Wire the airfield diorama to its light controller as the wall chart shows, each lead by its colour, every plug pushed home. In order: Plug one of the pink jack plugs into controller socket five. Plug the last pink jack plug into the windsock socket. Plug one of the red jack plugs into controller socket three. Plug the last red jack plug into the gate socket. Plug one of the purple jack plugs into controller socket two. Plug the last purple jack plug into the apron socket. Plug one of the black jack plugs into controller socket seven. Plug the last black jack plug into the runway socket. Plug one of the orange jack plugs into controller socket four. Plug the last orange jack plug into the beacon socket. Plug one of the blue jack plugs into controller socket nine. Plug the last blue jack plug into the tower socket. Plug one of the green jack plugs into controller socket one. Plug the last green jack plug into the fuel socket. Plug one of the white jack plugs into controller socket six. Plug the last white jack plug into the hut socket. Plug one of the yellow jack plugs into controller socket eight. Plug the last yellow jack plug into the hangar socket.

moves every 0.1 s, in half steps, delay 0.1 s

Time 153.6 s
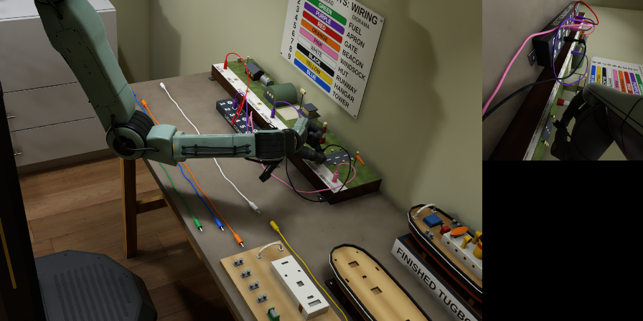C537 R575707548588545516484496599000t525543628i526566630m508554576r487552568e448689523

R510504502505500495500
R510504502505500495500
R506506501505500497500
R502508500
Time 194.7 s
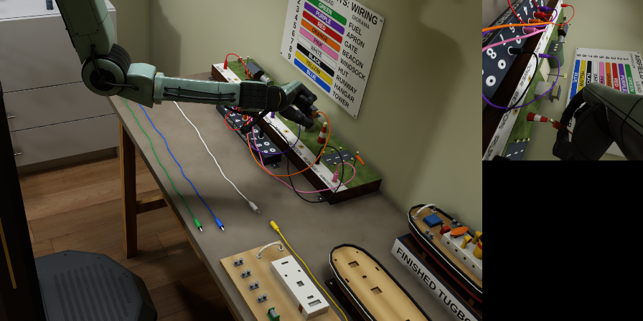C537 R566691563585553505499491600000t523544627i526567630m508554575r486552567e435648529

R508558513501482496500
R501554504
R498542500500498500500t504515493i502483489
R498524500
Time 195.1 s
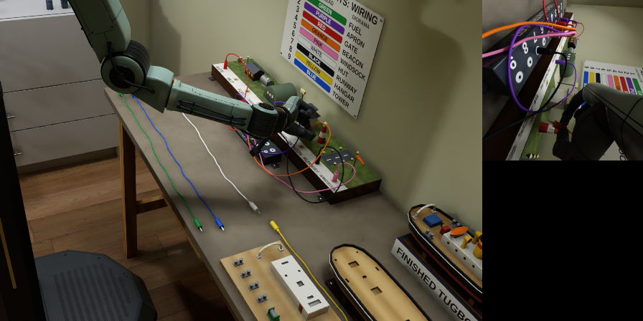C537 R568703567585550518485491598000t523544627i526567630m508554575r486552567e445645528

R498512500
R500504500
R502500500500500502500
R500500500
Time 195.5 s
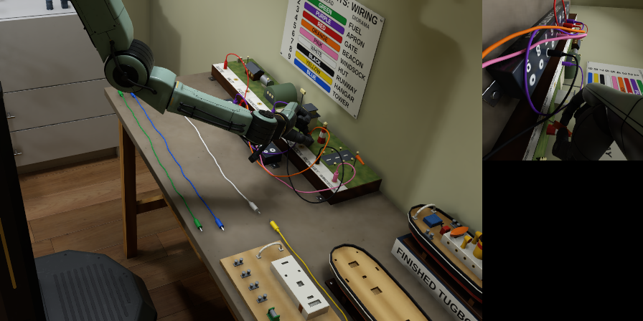C537 R568707567585549518484491598000t523544628i526567630m508554575r486552567e447644528

hold
hold
R500502498502500500500
R502506498504500501500
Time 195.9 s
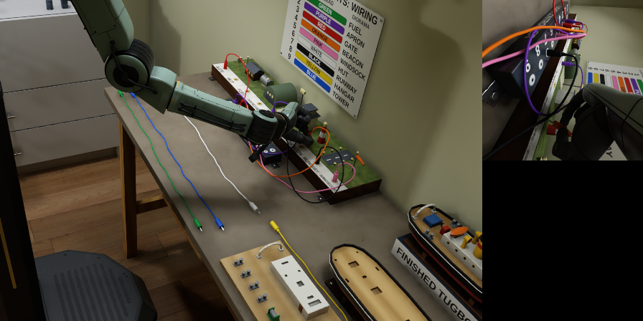C537 R568707567585550519484490598000t523544628i526567630m508554575r486552567e448644528

R502508500
R500510500t501517491i502483490
R498510500
R500508500
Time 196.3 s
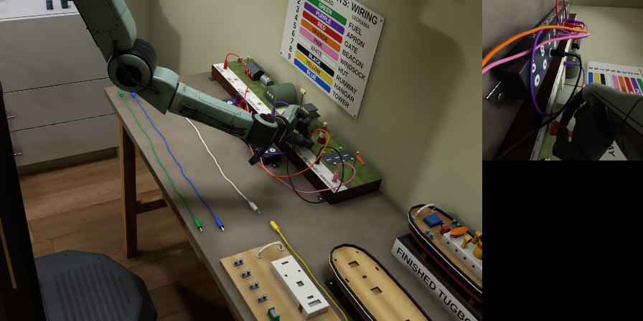C537 R568709567584550519484489598000t522544628i526567631m508554575r486552567e449644528

R498506500
R496504499
R496504497
R495504495
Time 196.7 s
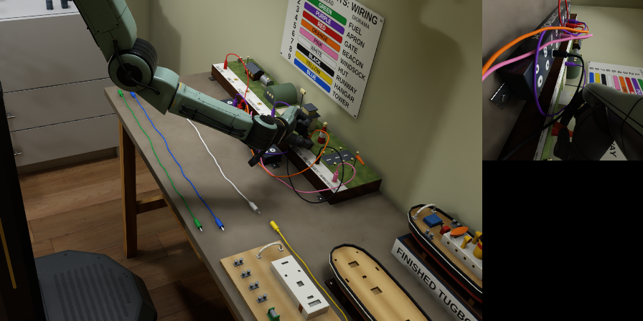C537 R568710567584550519484489598000t521544627i525567631m508554575r486552567e449643528

R493504495500498502500
R490506496499498504500
R488506498499500506500
R486506500
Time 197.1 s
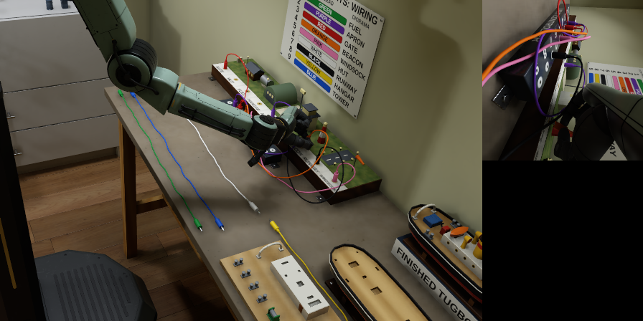C537 R567710566584551520484489598000t521544628i525567631m508554575r486552567e449644528

R484506501499498504500
R482506499499498506500
R482506497499500508500t505518491i503482489
R486506498499500508500
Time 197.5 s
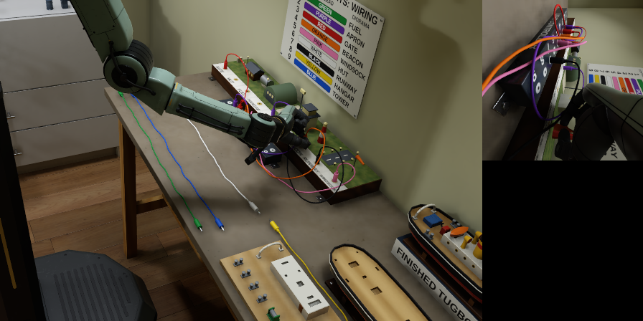C537 R565710566582554520484489598000t519544628i525567631m508554575r486552567e447645528

hold
hold
hold
R494508501499498504500
R494510501499498508500
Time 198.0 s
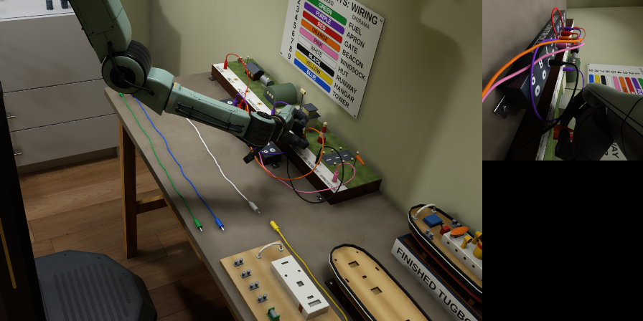C537 R564710566580556519484489598000t519544629i525567632m508554575r486552567e446645528

R494514501498498512500
R492516501498498514500
R494512499498498512500t506518490i504480488
R496514499
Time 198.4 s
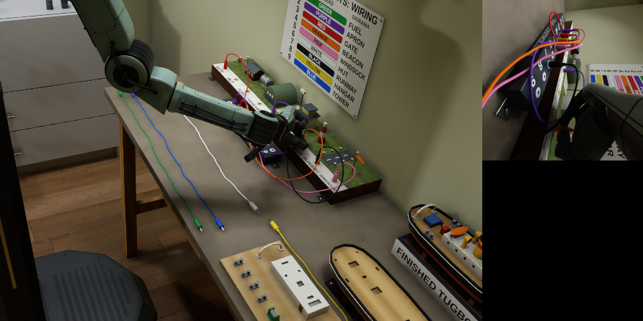C537 R563711566576561520484489598000t519544629i525568632m508554575r486552567e448644527

R500514500
R502516502
hold
R497516504
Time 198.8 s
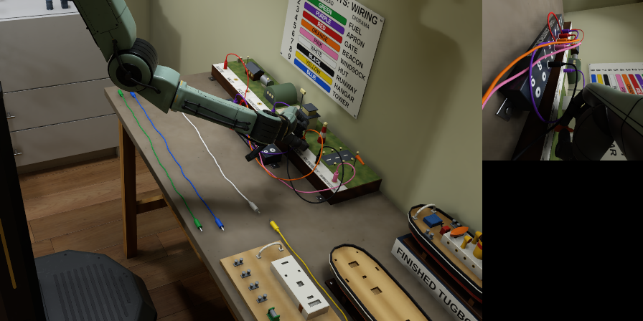C537 R564712566575563520484488598000t519544628i524567632m508554575r486552567e450643527

R495518505
R493520503
R492522501
hold
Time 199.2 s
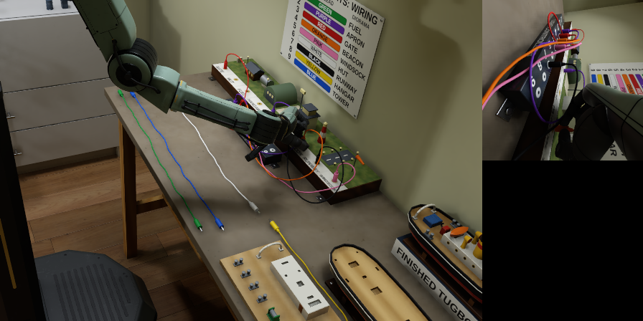C537 R563712566575563520484489598000t519544628i524567632m508554575r486552567e450643527

hold
R495508503
R495502503t505514492i503484489m500500502r500499502
R492498501t504503497i501497495m500499507r501498506
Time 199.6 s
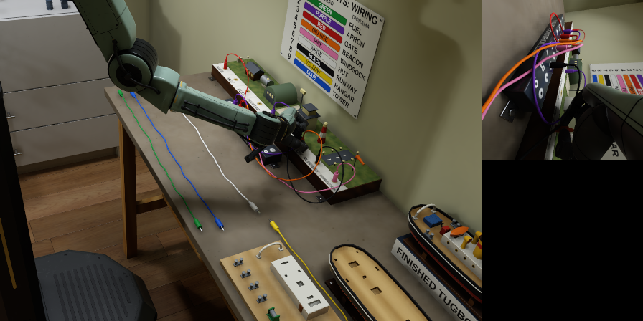C537 R563713566575563520484489598000t519544629i524567632m508554575r486552567e449644527

R486492500t503492500i499509498m500498510r501496509
R476480496500500502500t502489500i497512498m500500507r500499507
R473464493499502504500t501488501i497513500m500500507r500499507
R471454489498508512500t500494500i499506500m500500505
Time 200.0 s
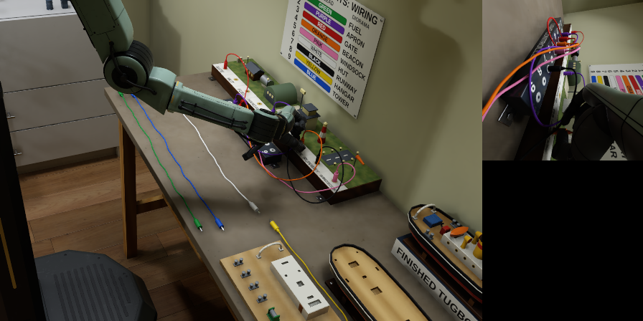C537 R561711565574564520484489598005t522538628i524574630m508552584r487548575e445645527

R472448485497516520500t500499500m500500504
R472458483498528522500i500499500
R477476478499540518500
R480486476500548514500
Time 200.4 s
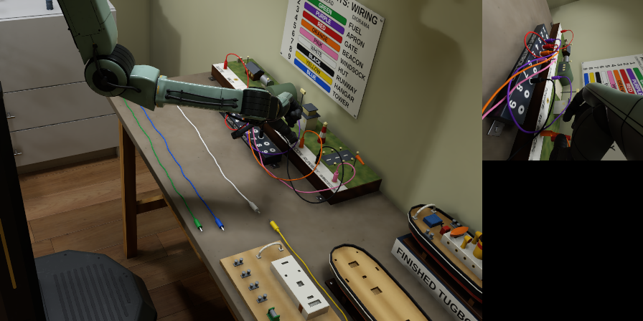C537 R554701562567574509498489599014t522533629i523580630m508552589r487548579e434649528

R480492474502548512500
R482498475502546511500
R484502475503546509500
R484502475503546509500
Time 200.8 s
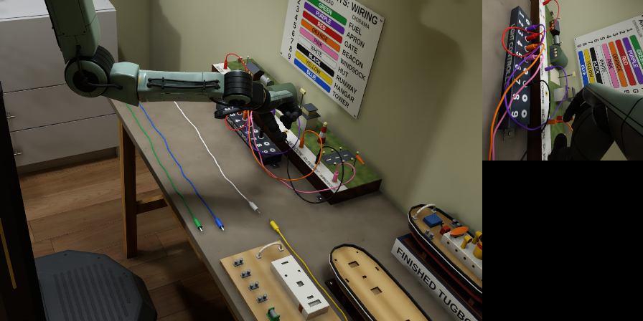C537 R548699554557581485539490592014t522533629i523580630m508553589r487548579e421651530

R484502475503546509500
R484502475503544507500
R482502475503544505500
R482502473505544505500
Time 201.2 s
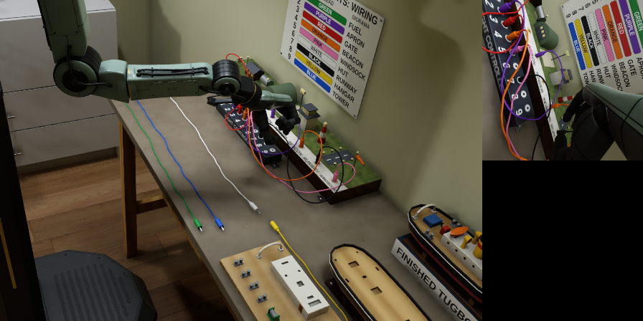C537 R545700548545584471565491575014t522533629i523580630m508553589r487548579e416652530

R482502473505546505500
R482502473505546505500
R480502472505548505500
R479504468507552505500
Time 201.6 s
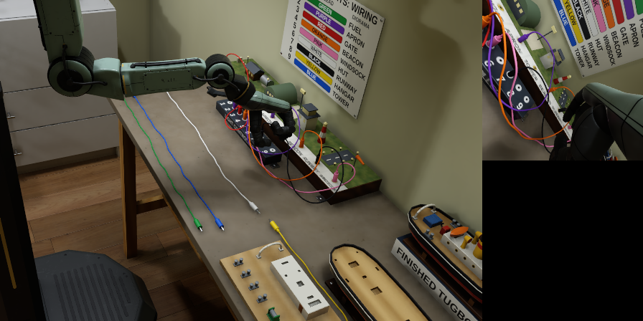C537 R539700541528588462589490544014t522533629i523580630m508553589r487548579e413652530

R478502464509554506500
R476502464510558504500
R472504459510566504500
R471504455512572502500
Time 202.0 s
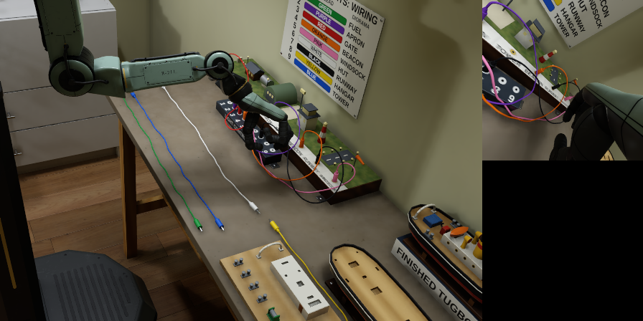C537 R534701534511591461599491508014t522533629i523580630m508553589r487548579e414652530

R467504452512576500500
R464506449512578498500
R464506449513580496500
R462508449511580494500
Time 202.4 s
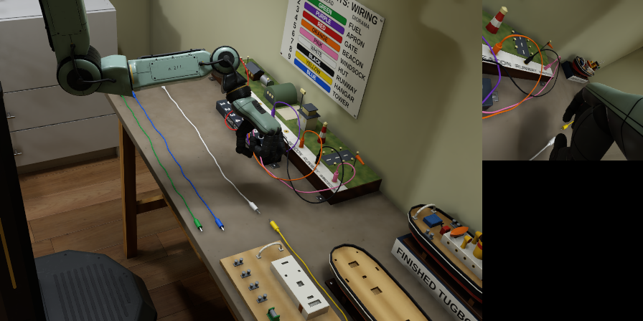C537 R526702523492595470587492452014t522533629i523580630m508553589r487548579e418652531

R464510449509580493500
R464512449510580491500
R462514449508582491500
R462518449506580491500
